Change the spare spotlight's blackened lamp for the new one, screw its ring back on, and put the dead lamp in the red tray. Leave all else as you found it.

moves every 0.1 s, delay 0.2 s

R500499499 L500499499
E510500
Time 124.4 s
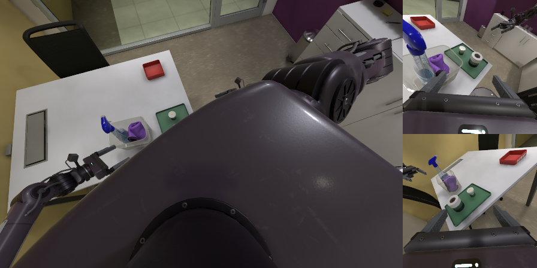C572 R519668352411546500518533593110e600566317 L407658278558552563581475447110e395579175 E457572

E535489
E568473
E597458
E613451
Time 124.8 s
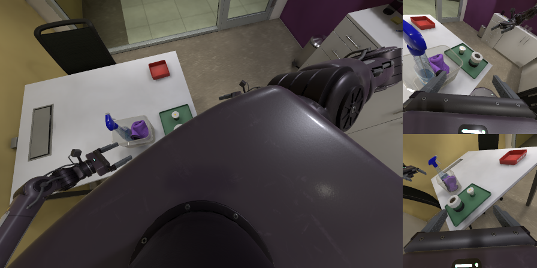C570 R533669348412546511529534590110e609566303 L413659289565552556574475437110e388580188 E464569

E609453
E587462
E553477
hold
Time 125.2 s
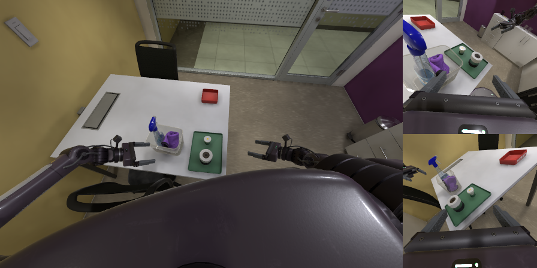C558 R579672318426546549566534567110e628570244 L446662319583552521538475411110e379583240 E490558

hold
hold
hold
hold
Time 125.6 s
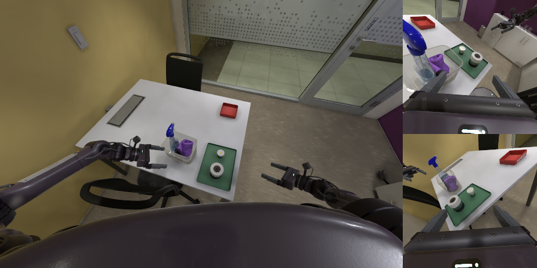C556 R586672311431546556571534561110e628570233 L453662323584552514530475408110e380584250 E495556

hold
B500499500
B497494500
B493484501
B488473502
B484463502
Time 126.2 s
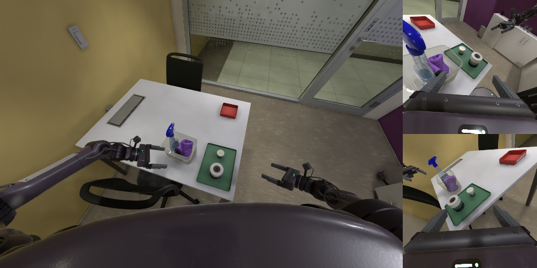C556 R587672310431546556572533561110e630570232 L454663322585551513530475408110e382583249 E495556

R506501497 L506498497 B480455502
B478449502
B476446503
B476444503
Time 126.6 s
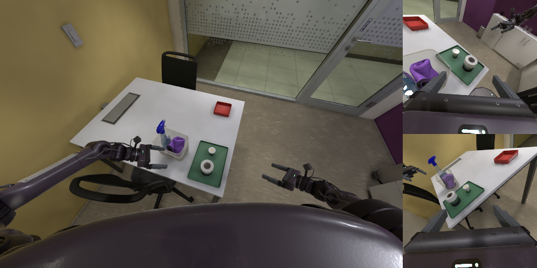C556 R587672310431546556571534561110e628570232 L454662322584552514530475408110e380584250 E495556

B476443503
B476445503
B477449503
B480456502
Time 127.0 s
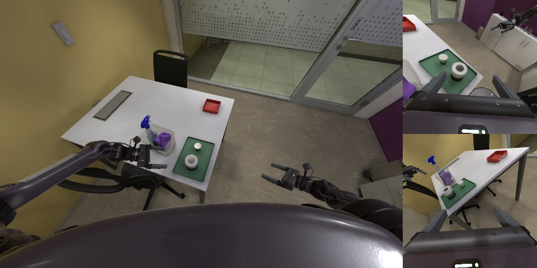C556 R586672311431546556571534561110e628570232 L453663323584552514530475408110e380584250 E495556

B484463501
B488472501
B493482501
B497492501
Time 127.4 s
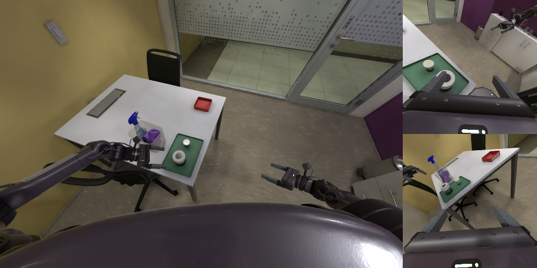C556 R585673311431546556571534561110e625570234 L452662323584552514530476408110e376584251 E495556

B500497504
B502495511
B503488520
B503482528
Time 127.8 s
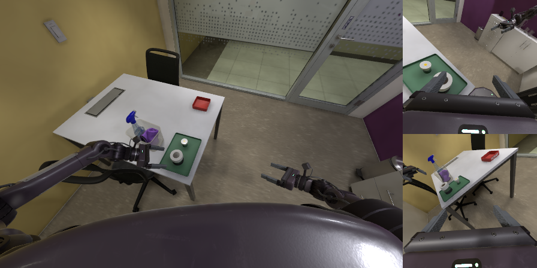C556 R586672311431546556571533561110e629570233 L453663323585552514530475408110e381584250 E495556

B504477536
B506473543
B507468550
B508465556
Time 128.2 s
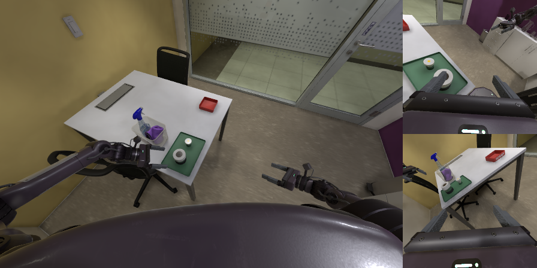C556 R587672311431546556571533561110e627570230 L454662323584552514530475408110e379584252 E495556

B510462563
B511459568
B512456572
B512454576
